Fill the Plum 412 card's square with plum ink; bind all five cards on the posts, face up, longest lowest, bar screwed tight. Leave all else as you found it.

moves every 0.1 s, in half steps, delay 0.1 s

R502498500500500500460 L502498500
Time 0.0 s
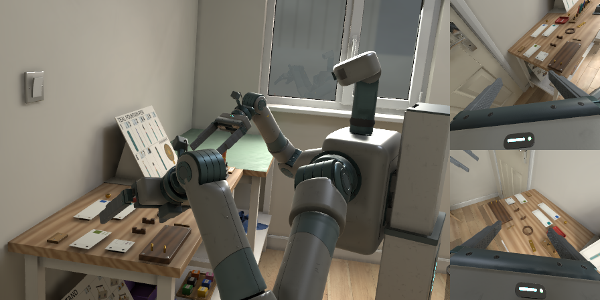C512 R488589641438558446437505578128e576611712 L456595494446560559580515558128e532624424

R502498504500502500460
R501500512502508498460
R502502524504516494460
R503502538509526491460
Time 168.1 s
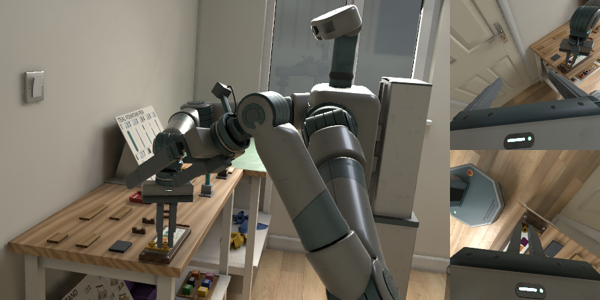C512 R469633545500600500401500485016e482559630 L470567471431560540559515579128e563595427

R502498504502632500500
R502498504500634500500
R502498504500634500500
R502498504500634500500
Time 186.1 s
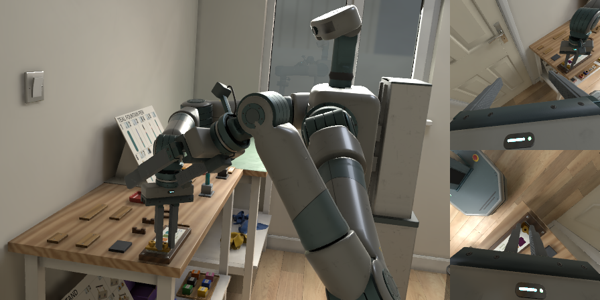C512 R469634545500600500411500454023e482557629 L470567471431560540559515579128e563595427

R502496500500366500500
R502498502500366500500
R502498500500368500500
R502498502500368500500
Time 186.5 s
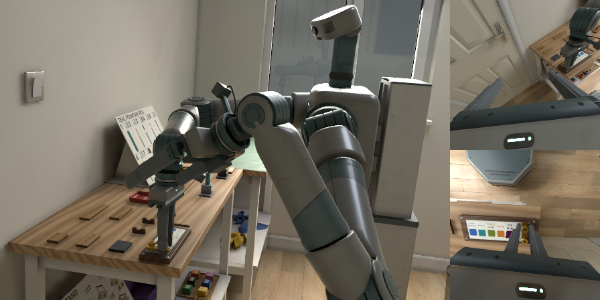C512 R469634545500600500481500402023e482556629 L470567471431560540559515579128e563595427

R502498502500368500500
R502498502500366500500
R502498502500366500500
R502498500500366500500
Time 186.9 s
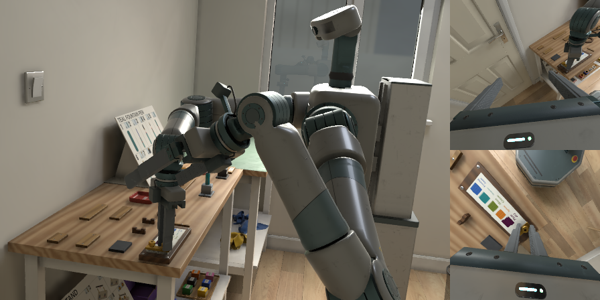C512 R469634546500600500549500413023e482555629 L470567471431560540559515579128e563595427

R502498500500374500500
R502498500500412500500
R502498502500454500500
hold
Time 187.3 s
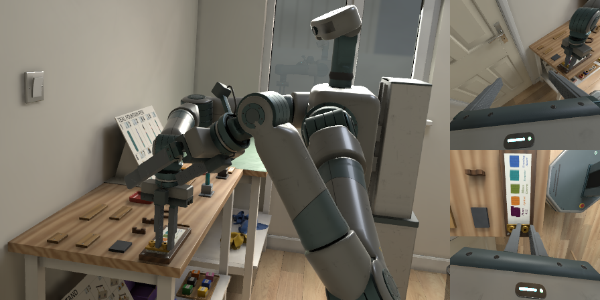C512 R469634545500600500596500471023e482554629 L470567471431560540559515579128e563595427

hold
hold
R502498500500524500477
R502498500500550500500
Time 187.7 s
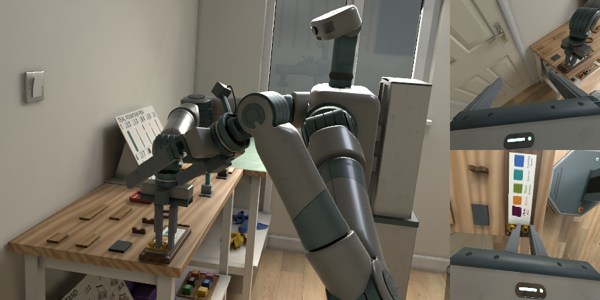C512 R469634546500600500597500474023e481554629 L470567471431560540559515579128e563595427

R502498500500584500500
R502498502500610502500
R502498502500626502500e500510498
R502498502500632502500
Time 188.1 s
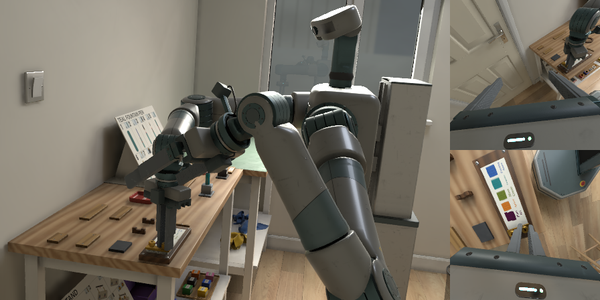C512 R469634545500600500578500437017e482554629 L470567471431560540559515579128e563595427

R502498502500632500500
R500498502500632500500
R500498502500634500500
R500498502500634500500
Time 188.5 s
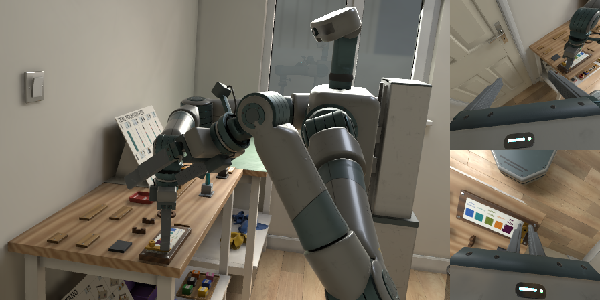C512 R469634545500600500500500400017e482556629 L470567471431560540559515579128e563596427

R500498502500634502500
R500498502500632502500e502514498
R500498502500632502500
R502498504500634500500
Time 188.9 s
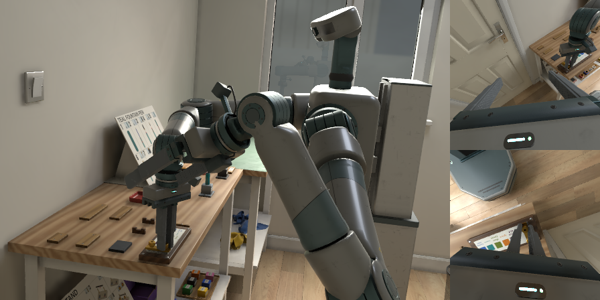C512 R469635545500600500428500431017e482557629 L470567471431560540559515579128e563595427

R502498504500634500500
R502498504500634500500
R502498504500634500500
R502498504500634500500
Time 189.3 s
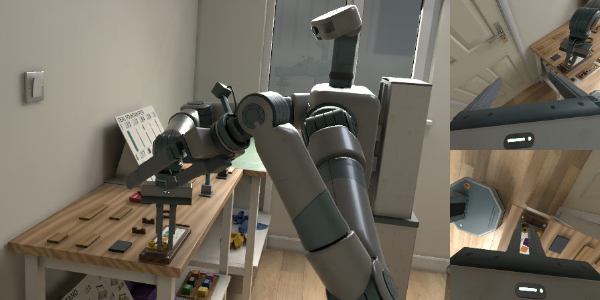C512 R469635545500600500400500505017e482559629 L470567471431560540559515579128e563595427

R502498504500632500500
R502498504502632500500
R502498504502632500500
R502498502502634500500
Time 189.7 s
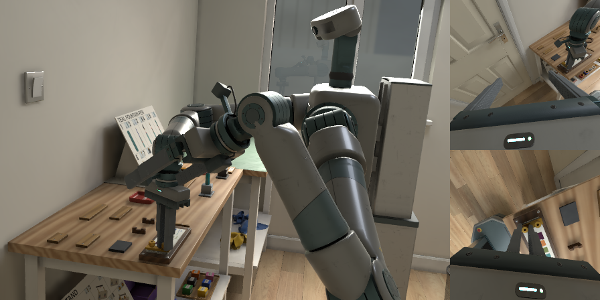C512 R469635545500600500427500568017e482561630 L470567471431560540559515579128e563595427

R502498502500634502500
R502498502500636502500
R502498502500634500500
R502500502500634500500
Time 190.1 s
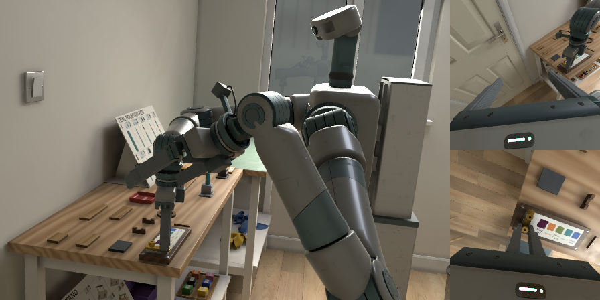C512 R469635545500600500508500600018e482563630 L470567471431560540559515579128e563595427

R502500502500634500500
R504500502500634500500
R502500502500634500500
R504498502500628500500e504524494
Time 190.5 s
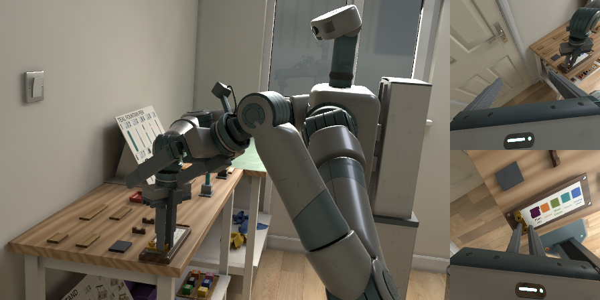C512 R469635546500600500578500563017e483566630 L470567471431560540559515579128e563595427

R504498500500590500500
hold
R502498500
hold
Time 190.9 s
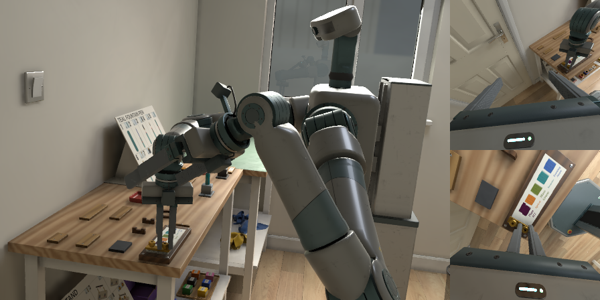C512 R469635546500600500598500519017e483569630 L470567471431560540559515579128e563595427

hold
R502498500500478500510
R502498500500452500506
R502498502500416500500
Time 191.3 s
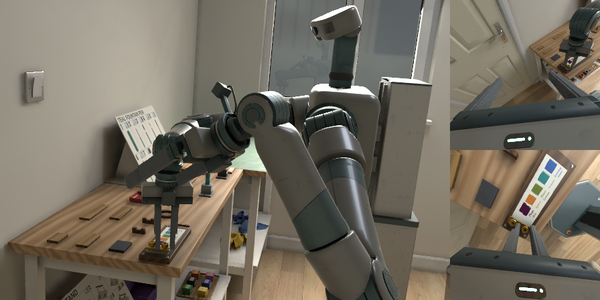C512 R469635545500600500597500525025e483569629 L470567471431560540559515579128e563595427

R502498502500388500500
R502498502500372500500
R502498502500366500500
R502498500500364500500
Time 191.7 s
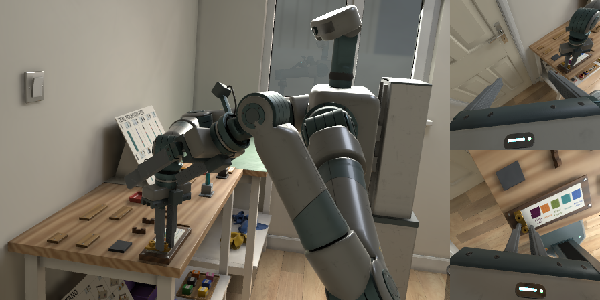C512 R469635546500600500561499579023e483566629 L470567471431560540559515579128e563595427

R502498500500364500500
R502498502500364500500
R502498502498364500500
R502498502498364500500
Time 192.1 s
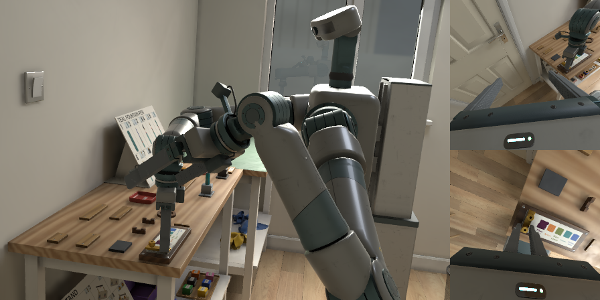C512 R469635545500600501494499600023e482563629 L470567471431560540559515579128e563595427

R502498502500364500500
R504498502500364500500
R504498500500364500500
R502498500500364500500
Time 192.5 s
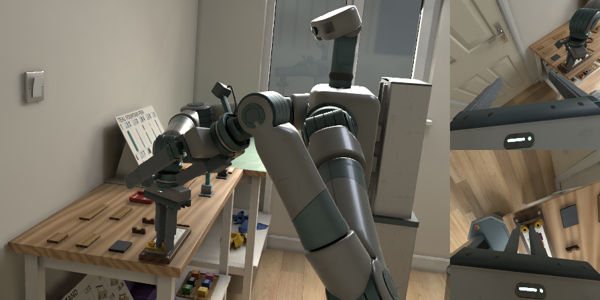C512 R469635545500600500417500555023e482560629 L470567471431560540559515579128e563595427

R502496502500364500500
R502498502500366500500
R502498502500372500500
R502498502500410500500
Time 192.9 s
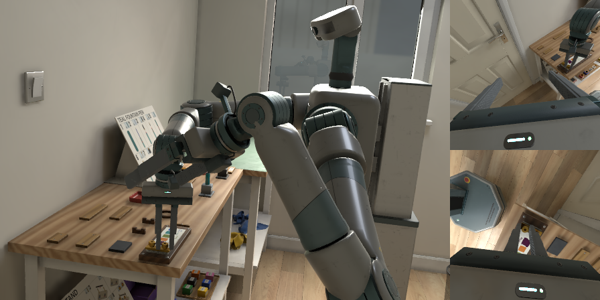C512 R469635545500600500401500487023e482558629 L470567471431560540559515579128e563595427

hold
R502498500500486500500
hold
hold
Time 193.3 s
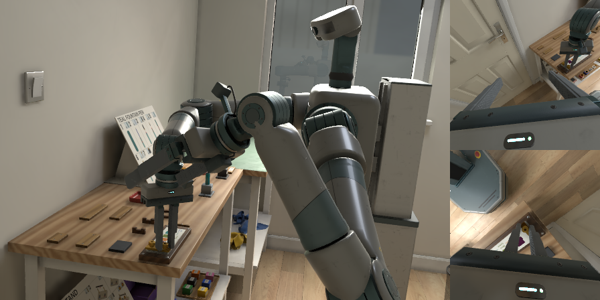C512 R469635546500600500414500449023e482557629 L470567471431560540559515579128e563595427

R502498502500522500477
R502498502500550500500
R502498502500586500500
R502498502500612500500
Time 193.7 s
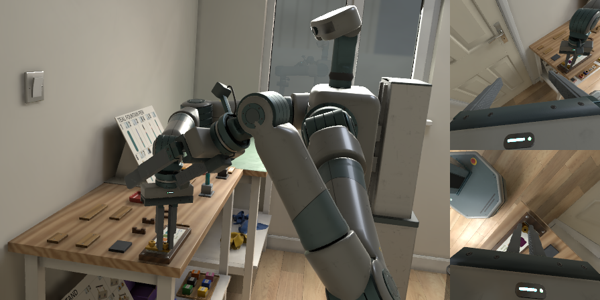C512 R469635545500600500409500459017e482557629 L470567471431560540559515579128e563595427

R502498500500628500500e502518496
R502498500500634502500
R502498502500636502500
R502498502500636502500
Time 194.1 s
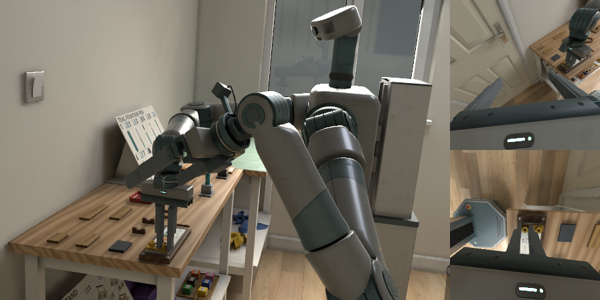C512 R469635545500600500408500539017e482560629 L470567471431560540559515579128e563595427

R502498502500638500500
R502498502500638500500
R502498502500636500500
R502498502500636502500
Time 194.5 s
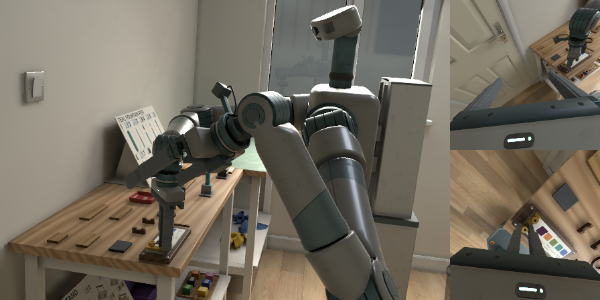C512 R469635545500600500456500590018e482562629 L470567471431560540559515579128e563595427

R502498502500636502500
R502498502500638500500
R502500502500638500500
R502500502500636500500
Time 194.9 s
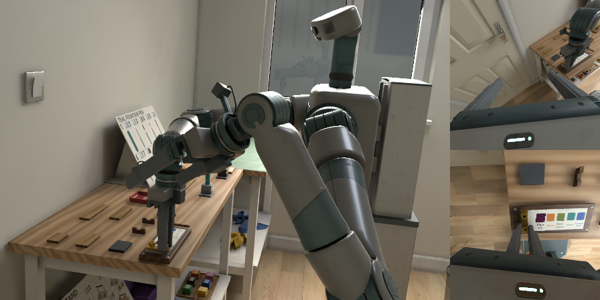C512 R469635545500600500545500589017e482564630 L470567471431560540559515579128e563595427

R502500502500636500500e504524494
R502500502500630500500
R504500500500592500500
hold
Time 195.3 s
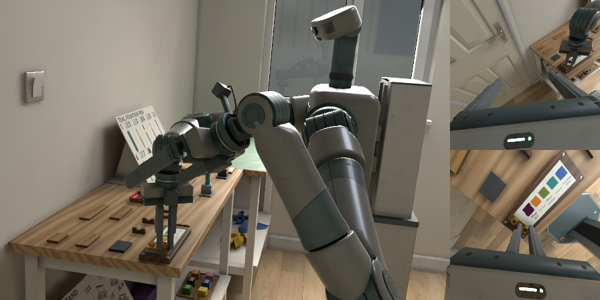C512 R469635546500600500595500530018e483568630 L470567471431560540559515579128e563595427

R502498500
hold
hold
R502498500500508500500
R502498500500516500500
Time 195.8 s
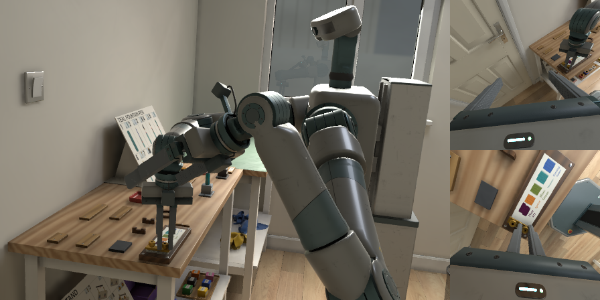C512 R469635546500600500598500518017e483569629 L470567471431560540559515579128e563595427

R502498500500522500500e504516496
R502498500500522500500e511540493
R503496494498522502500e528592480
R502498498498522502500e547634468
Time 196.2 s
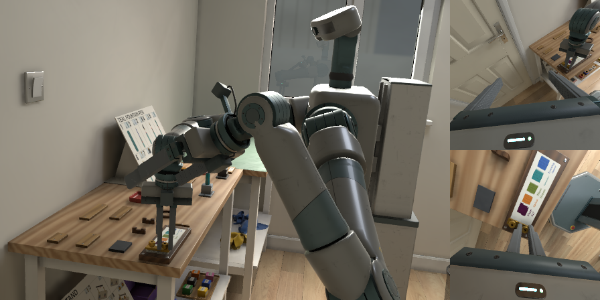C512 R469635545500600500600500508017e484571629 L470567471431560540559515579128e563595427

R502498500498520500500e547620464
R502500500498516500500e534578473
R502500500500512500500e522542482
R502498502500498500500e494488501
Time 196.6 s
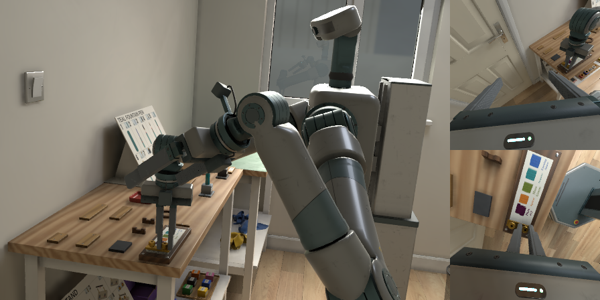C512 R469635545500600500600500497017e491590624 L470567471431560540559515579128e563595427

R502498502500494500500
hold
hold
hold
